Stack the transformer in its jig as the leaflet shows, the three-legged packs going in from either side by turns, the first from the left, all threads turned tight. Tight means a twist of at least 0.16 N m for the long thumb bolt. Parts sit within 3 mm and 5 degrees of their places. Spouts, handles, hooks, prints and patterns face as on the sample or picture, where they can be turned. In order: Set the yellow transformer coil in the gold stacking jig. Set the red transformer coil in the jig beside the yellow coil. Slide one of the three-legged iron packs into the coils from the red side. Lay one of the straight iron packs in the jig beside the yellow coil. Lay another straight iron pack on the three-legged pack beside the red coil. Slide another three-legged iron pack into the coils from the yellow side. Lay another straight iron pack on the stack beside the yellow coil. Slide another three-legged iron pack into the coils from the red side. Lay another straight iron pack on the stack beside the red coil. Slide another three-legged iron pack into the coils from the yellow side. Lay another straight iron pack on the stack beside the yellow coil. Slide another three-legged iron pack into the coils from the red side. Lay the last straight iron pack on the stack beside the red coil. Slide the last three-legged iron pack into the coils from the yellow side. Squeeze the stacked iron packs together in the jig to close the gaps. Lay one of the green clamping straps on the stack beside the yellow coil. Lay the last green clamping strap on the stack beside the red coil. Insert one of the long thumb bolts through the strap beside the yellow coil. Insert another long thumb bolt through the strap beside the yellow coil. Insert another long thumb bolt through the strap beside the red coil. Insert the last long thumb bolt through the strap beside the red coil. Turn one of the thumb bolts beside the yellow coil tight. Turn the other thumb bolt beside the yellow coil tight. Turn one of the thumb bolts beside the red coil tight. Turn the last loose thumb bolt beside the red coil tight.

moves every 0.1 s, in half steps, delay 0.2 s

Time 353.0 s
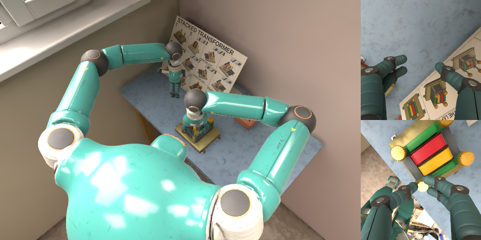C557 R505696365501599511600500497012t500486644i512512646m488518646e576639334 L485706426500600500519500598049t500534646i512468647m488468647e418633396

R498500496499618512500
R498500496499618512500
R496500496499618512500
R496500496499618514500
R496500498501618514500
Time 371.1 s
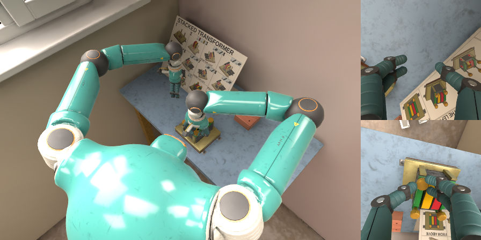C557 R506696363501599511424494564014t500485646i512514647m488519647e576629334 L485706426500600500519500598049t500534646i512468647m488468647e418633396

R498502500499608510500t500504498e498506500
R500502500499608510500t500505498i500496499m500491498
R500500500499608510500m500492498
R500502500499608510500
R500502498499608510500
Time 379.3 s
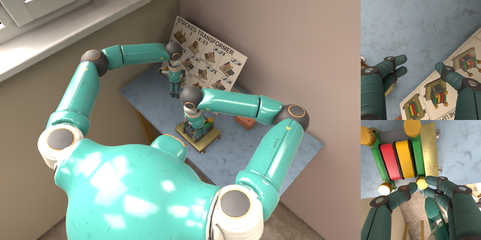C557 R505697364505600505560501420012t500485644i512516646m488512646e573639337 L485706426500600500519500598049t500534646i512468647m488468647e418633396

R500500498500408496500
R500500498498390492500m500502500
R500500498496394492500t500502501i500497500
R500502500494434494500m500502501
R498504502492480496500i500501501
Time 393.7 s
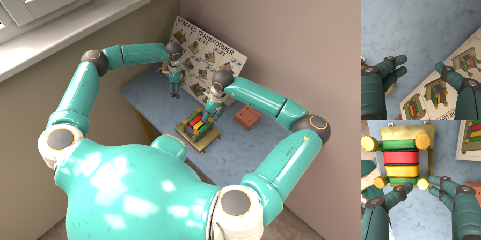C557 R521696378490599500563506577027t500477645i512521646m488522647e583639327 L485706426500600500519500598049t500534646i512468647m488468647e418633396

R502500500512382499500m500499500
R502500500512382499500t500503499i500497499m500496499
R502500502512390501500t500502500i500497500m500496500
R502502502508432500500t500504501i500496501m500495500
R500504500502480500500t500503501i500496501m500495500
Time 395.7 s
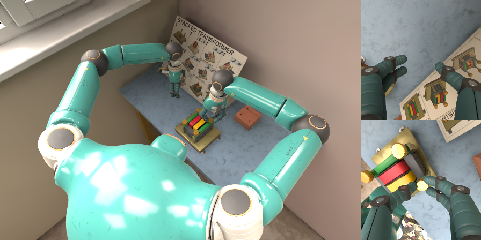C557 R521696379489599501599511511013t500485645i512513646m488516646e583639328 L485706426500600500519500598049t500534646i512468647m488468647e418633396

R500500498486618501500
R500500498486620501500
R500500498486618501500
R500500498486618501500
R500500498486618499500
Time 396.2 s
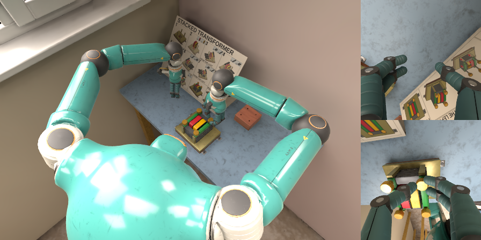C557 R522696379490599501543506410013t500485645i512513646m488516646e583639328 L485706426500600500519500598049t500534646i512468647m488468647e418633396

R500500498486618499500
R500500498486618501500
R500500498486618501500
R500500496486618501500
R500502496488620501500
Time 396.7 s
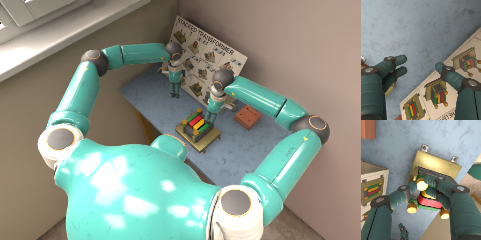C557 R522696379490599501438494421012t500485645i512513646m488515646e583640327 L485706426500600500519500598049t500534646i512468647m488468647e418633396

R500502496488620499500
R498500496486618499500e500496500
R498500498486610501500
R500502498492568502500
R500502498498524500500t500511495i500492497m500492498
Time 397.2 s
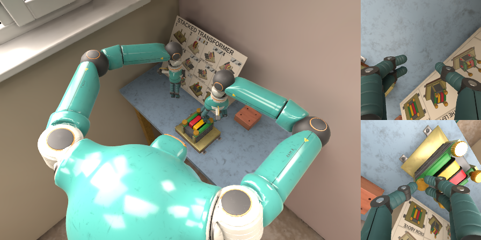C557 R522696378490599501403490521012t500485645i512513646m488515646e583640327 L485706426500600500519500598049t500534646i512468647m488468647e418633396

Rt500510496i500493497m500493498
Rt500511496i500491497m500492498
Rt500509497i500493498m500493498
R500502500500498500500t500503499i500497499m500498499
R500502500500494500500t500499500i500501500m500501500
R500500500500492500500t500498500i500502500m500502500
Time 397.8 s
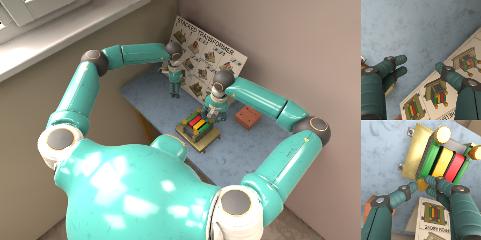C557 R522696378490599501409490540013t500485645i512514647m488516646e584640327 L485706426500600500519500598049t500534646i512468647m488468647e418633396

R500498500500484500500t500497500i500503500m500503500
R500498502506446500500t500496500i500504500m500504500
R500500502512404501500t500496500m500504500
R500500504512386501500i500504500m500502500
R500500504512382499500t500497500
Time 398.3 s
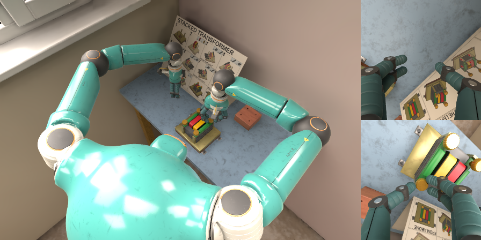C557 R522696378489599501401489500022t500481645i512518647m488520646e583640327 L485706426500600500519500598049t500534646i512468647m488468647e418633396

R498500502514382499500
R498500502514382501500
R498500502512382501500m500501501
R498500502512382501500i500501500
R498498500514382501500
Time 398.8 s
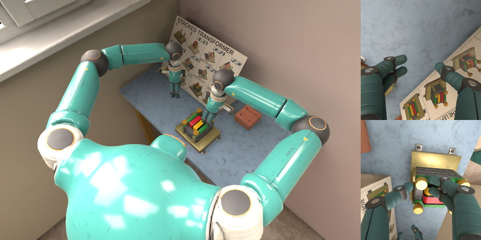C557 R522696379489599501456496410026t500478645i512521647m488521646e583640328 L485706426500600500519500598049t500534646i512468647m488468647e418633396

R498498500514382501500
R498500500514382499500
R498500498514382499500
R498500498514382501500
R498500498512382501500
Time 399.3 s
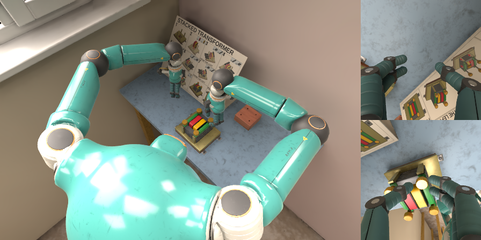C557 R521696379490599501561507421027t500478645i512522647m488522647e583640328 L485706426500600500519500598049t500534646i512468647m488468647e418633396

R498500498512382501500
R500500498514384501500e502492500
R500500498514384501500
R500500498514382499500
R500500498514382499500
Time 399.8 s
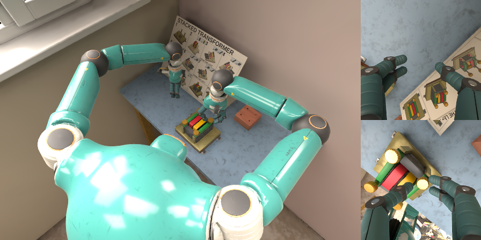C557 R521696378489599501597510520027t500478645i512522647m488522647e583639328 L485706426500600500519500598049t500534646i512468647m488468647e418633396

R502500498512382501500
R502500498512382501500
R504500498514382501500
R504502498514382501500
R502502500512382499500t500499501i500499500m500499500
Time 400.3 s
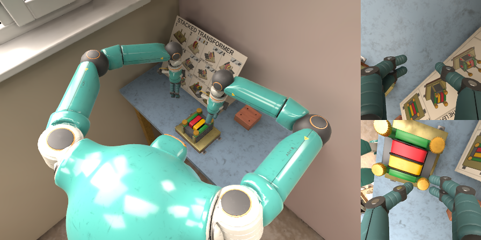C557 R521696378489599501535503594027t500478645i512522647m488522647e583639327 L485706426500600500519500598049t500534646i512468647m488468647e418633396

R502500502512382499500t500502500i500496499m500496499
R502500502512390501500i500496500m500496500
R502502500508434500500t500505500i500494500m500494500
Rt500504500i500495500m500495500
R500502500500502500500t500504501i500494500m500499500
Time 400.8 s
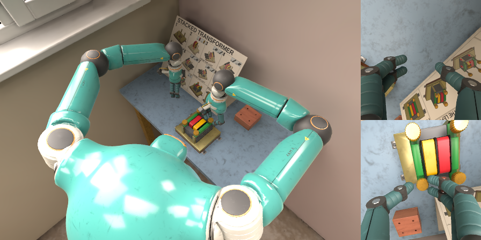C557 R522696378489599501436492576022t500480645i512518647m488519647e584639327 L485706426500600500519500598049t500534646i512468647m488468647e418633396

R500502500498514500500t500504500i500499499
R500502498494552500500t500505500
R498500498488594499500t500503499i500497499m500496499
R498500500486614499500t500507497i500491498m500491497
R498500500488618499500t500512494i500486496m500486495e500494500
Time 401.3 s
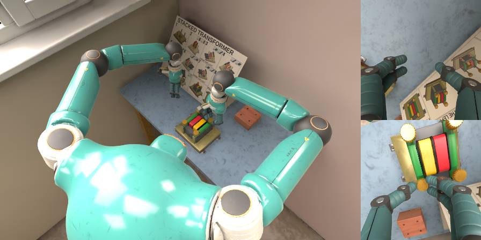C557 R522696378490599501468496595016t500485646i512517647m488519647e583639327 L485706426500600500519500598049t500534646i512468647m488468647e418633396

R498500500488620499500t500514494i500486495m500486495
R498500500486618501500t500514494
R498500498486618501500
R498500498486618499500
R498500498486618499500
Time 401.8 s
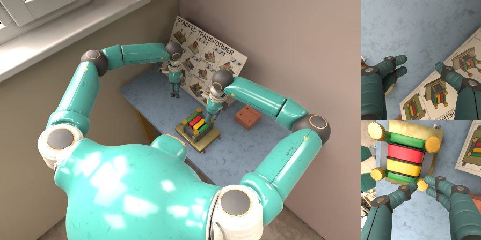C557 R521696378489599501571507570012t500486645i512513646m488516646e583639328 L485706426500600500519500598049t500534646i512468647m488468647e418633396

R500502498486618501500
R500502498486620501500
R498502498486620499500
R498502498486618499500
R498502498486618501500
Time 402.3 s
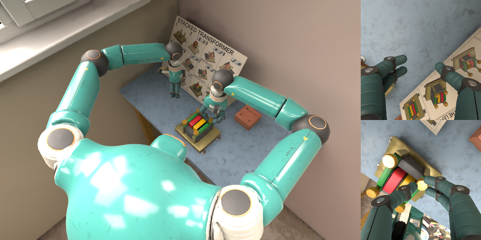C557 R521696379490599501594510466011t500486645i512513646m488515646e583640328 L485706426500600500519500598049t500534646i512468647m488468647e418633396

R500502498486618501500
R500502498486618501500e500496500
R500502498486618501500t500511495i500491497m500490496
R500502498486618501500t500507497i500495499m500494498
R500502498486618501500t500503499i500497500m500497499
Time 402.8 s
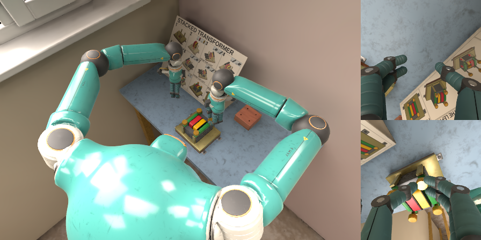C557 R522696379490599501511502401011t500486645i512513646m488515646e583639327 L485706426500600500519500598049t500534646i512468647m488468647e418633396

R500504498486618501500
R500504498486618501500
R500504498486618501500
R498504498486618499500
R498504496486618499500
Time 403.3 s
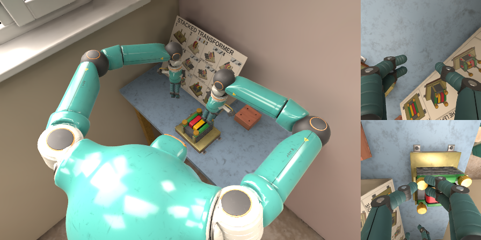C557 R523696379489599501416492446012t500486645i512514647m488515646e583640327 L485706426500600500519500598049t500534646i512468647m488468647e418633396

R498504496486618501500i500495498
R498504498488610501500
R498504498492570502500
hold
R500504500498504500500
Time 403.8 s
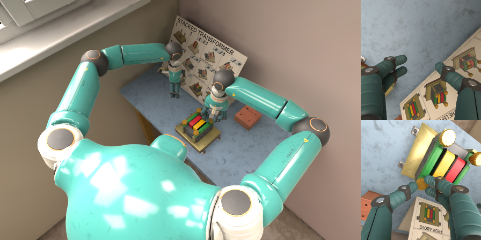C557 R522696378490599501407490536011t500486645i512513647m488515646e583641327 L485706426500600500519500598049t500534646i512468647m488468647e418633396

hold
R500504500500500500500
hold
Ri500497499m500497499
R500504500500496500500t500501500i500499500m500499500
R500504500500492500500t500499500i500501500m500501500
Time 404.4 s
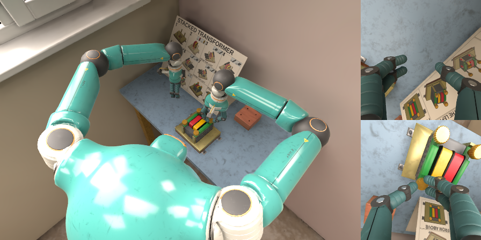C557 R522696378490599501409490541011t500486645i512513646m488515646e583641327 L485706426500600500519500598049t500534646i512468647m488468647e418633396

R500502500500490500500t500498500i500502500m500502500
R500502500502482500500t500496500i500504500m500504500
R500502502506446500500t500495500i500505500m500505500
R500500502510404501500t500493500i500508500m500507500
R498500502512386501500i500506500m500505500
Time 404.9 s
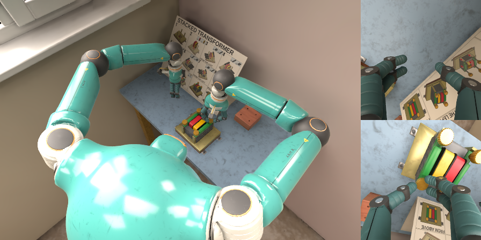C557 R523696378490599501403490521018t500482645i512516647m488518646e583641327 L485706426500600500519500598049t500534646i512468647m488468647e418633396

R498500502514382501500t500497501m500502500
R500500502514382501500i500501500
R500500502514382501500
R498500502512382501500e498490504
R496500502512382499500
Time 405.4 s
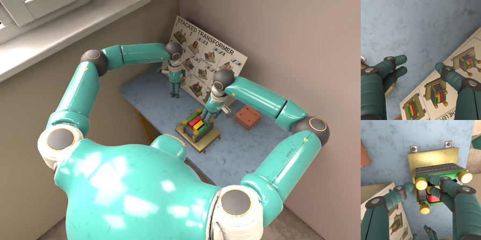C557 R522696379489599501429493430028t500477646i512522647m488522646e583641327 L485706426500600500519500598049t500534646i512468647m488468647e418633396

R498500502514382499500
R498500500514382501500
R498500498514382501500
R498500498514382501500
R498500498512382499500
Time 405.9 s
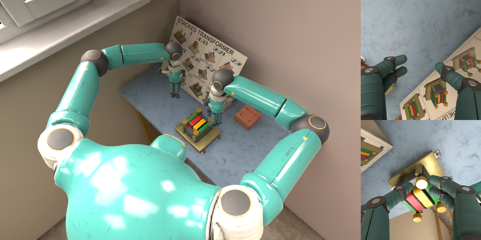C557 R521696379489599501542505410028t500478646i512522647m488522646e583639328 L485706426500600500519500598049t500534646i512468647m488468647e418633396

R498500498512382499500
R498500498514382501500
R500500498514384501500
R500500498512384501500
R500500498512382501500
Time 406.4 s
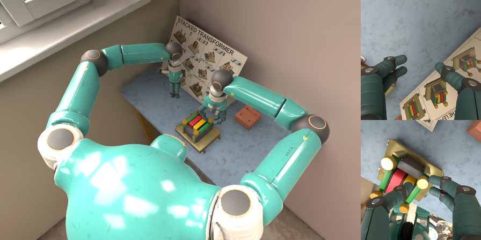C557 R521696378489599501599511498028t500478646i512522647m488522646e583639328 L485706426500600500519500598049t500534646i512468647m488468647e418633396

R500500498514382501500
R502500498514382501500
R504500498514382499500
R504502498514382499500
R502502498512382501500
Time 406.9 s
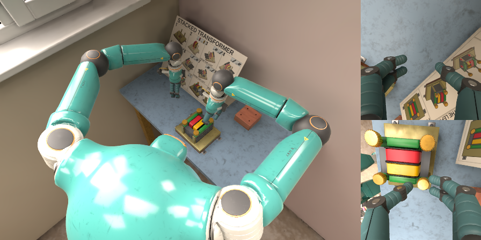C557 R522696378489599501546504589028t500478646i512522647m488522646e583639327 L485706426500600500519500598049t500534646i512468647m488468647e418633396

R502500500512382501500t500501500i500498500m500498500
R502500502514382501500t500504499i500497499
R502500502512390499500t500504500i500497500m500498500
R502502500506434498500t500505500i500495500m500496500
R500502500502480500500t500504500m500496500
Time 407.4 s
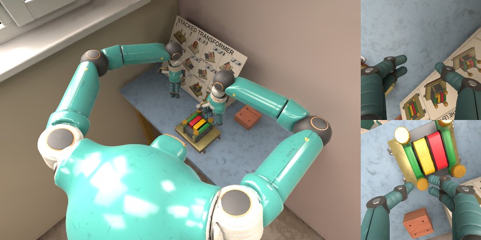C557 R522696378489599501442493581023t500480645i512520646m488521646e584639327 L485706426500600500519500598049t500534646i512468647m488468647e418633396

R500502500500500500500t500505500i500495500m500496500
R500502500498512500500t500505500i500495500m500501500
R498502500494554500500t500505500i500495500m500501500e500494500
R498500498490596499500t500504498i500497499m500496499
R498500498488614499500t500510495i500493496m500491497
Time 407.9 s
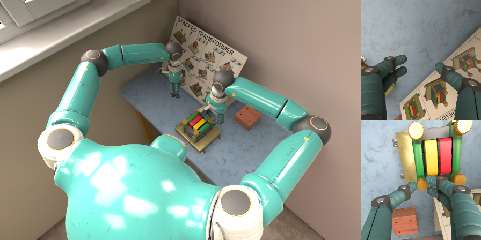C557 R522696378490599501442494581015t500485646i512515647m488519647e583639327 L485706426500600500519500598049t500534646i512468647m488468647e418633396

R498502500486618501500t500511494i500491496m500490497
R498502500486620501500t500505498i500495498m500495499
R498500500486618499500t500503499i500497499m500497500
R498500500486618499500
R500502500486618499500m500496499
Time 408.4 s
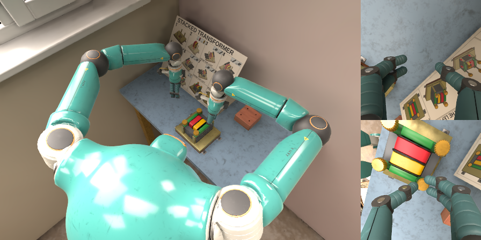C557 R521696378489599501544504590012t500487645i512514646m488517646e583639327 L485706426500600500519500598049t500534646i512468647m488468647e418633396

R500502500486618499500i500496499m500495499
R500502500486620499500
R500502500486620499500m500496499
R500502498488618501500
R500502498488618501500i500498500
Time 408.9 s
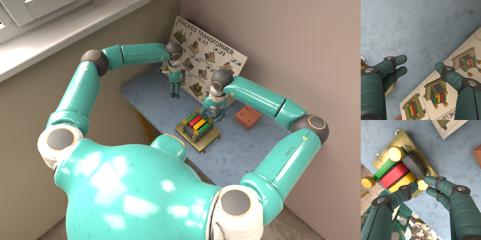C557 R521696379490599501599510499011t500487645i512513646m488517646e583640328 L485706426500600500519500598049t500534646i512468647m488468647e418633396

R500502498486618501500e500496502
R500502498484618501500
R500502498486618501500
R500502498486618499500
R500504498486618499500
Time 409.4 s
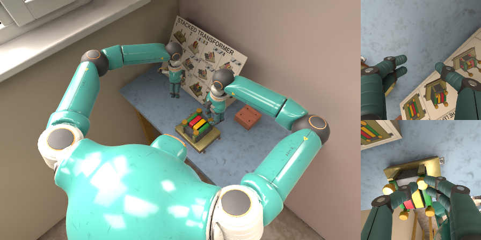C557 R522696379489599501533505406011t500486645i512513646m488516646e583639328 L485706426500600500519500598049t500534646i512468647m488468647e418633396

R500504498486618501500
R500504498486618501500
R500504496486618501500
R498504496486618501500
R498504496486618501500
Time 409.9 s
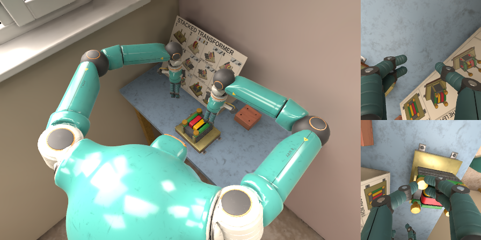C557 R523696379490599501430493429010t500487645i512514646m488515646e583640327 L485706426500600500519500598049t500534646i512468647m488468647e418633396

R498504496486618499500i500496499m500499500
R498504496486618499500
R496504496488610501500
R498504498492570502500
hold
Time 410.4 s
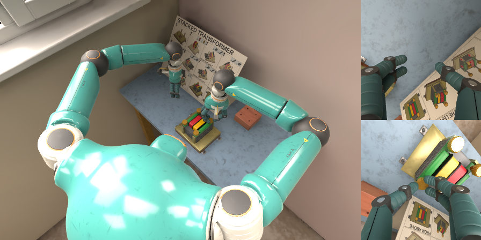C557 R523696378490599501405490530010t500487645i512513646m488515646e583641327 L485706426500600500519500598049t500534646i512468647m488468647e418633396

hold
R498504500500500500500
hold
hold
R498504500500496500500i500498499
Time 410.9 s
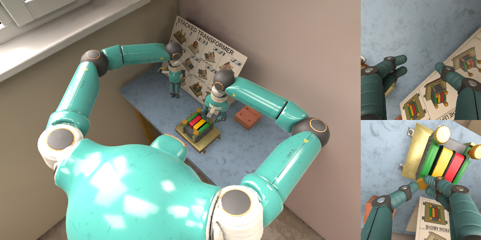C557 R523696378490599501409490541010t500487645i512513646m488515646e583641327 L485706426500600500519500598049t500534646i512468647m488468647e418633396

R498504500500492500500t500501500i500499500m500499500
R498502500500490500500t500499500i500501500m500501500
R498500500502484500500t500498500i500502500m500503500
R500502500506448500500t500496500i500504500m500504500
R500502502510408501500t500495500i500505500m500506500
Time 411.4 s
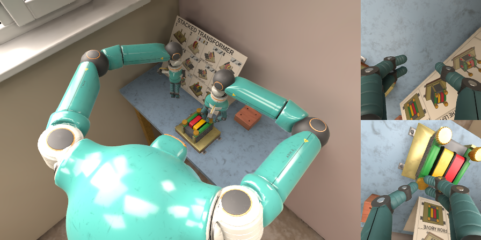C557 R522696378490599501407490536011t500486645i512513647m488515646e583641327 L485706426500600500519500598049t500534646i512468647m488468647e418633396

R500500504512390501500t500492500i500507500m500506500
R498500504512386501500t500493501m500503501
R498500504512386501500t500496501
R498500502512386501500
R498500502514386501500e500490502
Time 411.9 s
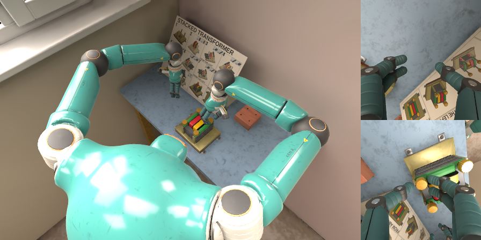C557 R522696379489599501414491450026t500478645i512520646m488521646e583641327 L485706426500600500519500598049t500534646i512468647m488468647e418633396

R498500500514388501500
R498500500512388499500
R498500500512386499500m500501500
R498500500512386501500
R498500498512388501500
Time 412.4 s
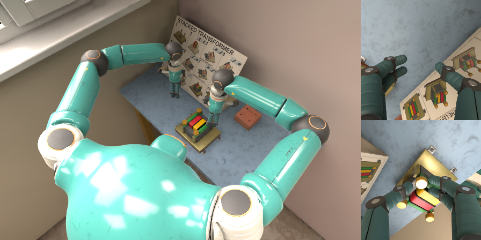C557 R522696379490599501513502401027t500477646i512521646m488521647e583640328 L485706426500600500519500598049t500534646i512468647m488468647e418633396

R498500498514388501500
R498500498514386501500
R498500498512386501500
R498500498512388499500
R500500498514388499500
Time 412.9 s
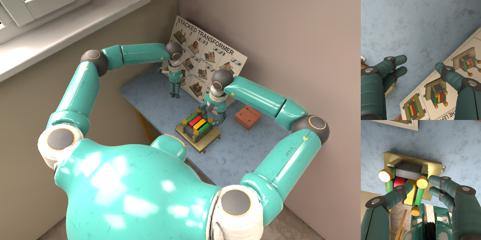C557 R521696379489599501593510464028t500477646i512521647m488522647e583640328 L485706426500600500519500598049t500534646i512468647m488468647e418633396

R500500498512386501500
R502500496512386501500
R502500498512388501500
R502500498512388501500
R502502498512386501500
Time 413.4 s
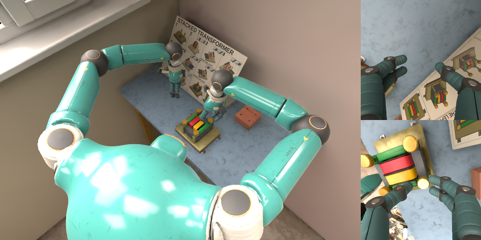C557 R521696378490599501576508564028t500477646i512521647m488522647e583639327 L485706426500600500519500598049t500534646i512468647m488468647e418633396

R502502498514386501500
R502500500514388501500t500501500m500499500
R502500500512388499500t500504499i500497500m500496499
R502500500512394499500t500504500m500496500
R502502500506436500500t500505500i500495500m500494500
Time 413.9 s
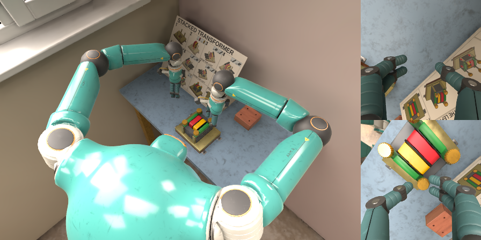C557 R522696378489599501492498600027t500478646i512521647m488522647e584640327 L485706426500600500519500598049t500534646i512468647m488468647e418633396

Rt500504500i500495500m500495500
R500502500500502500500t500505500i500495500m500499500
R498502500500512500500t500505500i500495500
R498502498494546500500t500505500i500495500e500494500
R498502498490584499500t500502499i500499499m500497499
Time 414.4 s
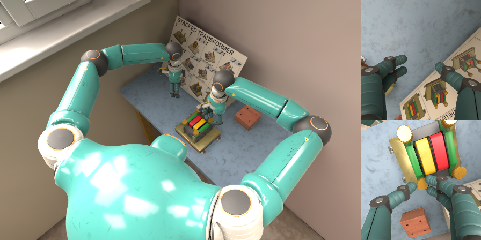C557 R522696378489599501458494591015t500485645i512515647m488518647e584639327 L485706426500600500519500598049t500534646i512468647m488468647e418633396

R498502500488600499500t500504498i500496498m500493498
R498502500488604501500
R498502500488604501500t500505498i500495499m500492498
R498502500488604499500
R498502500488604499500
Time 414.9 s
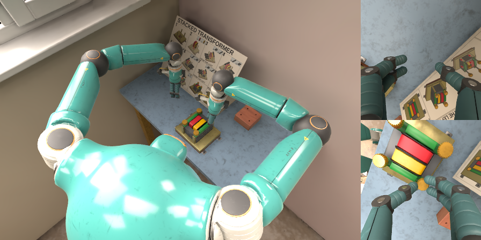C557 R521696378489599501535503594012t500486645i512514646m488517647e583639327 L485706426500600500519500598049t500534646i512468647m488468647e418633396

R498502498488604499500
R498502498488602499500
R498502498488602501500m500494499
R498502498488604501500t500504499i500496499
R498502498486604501500t500504499i500495499m500493498
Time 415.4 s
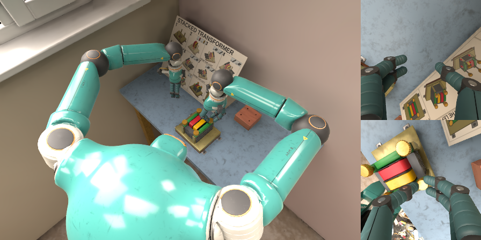C557 R521696379490599502598510514009t500489644i512513646m488516647e583640328 L485706426500600500519500598049t500534646i512468647m488468647e418633396

R498504498486604501500t500505498i500495498
R498504496488596501500t500505498i500495498m500492497
R496504496492560500500t500505498i500495498m500491497
R494504496496522500500t500505498i500494498
Rt500506497m500490496
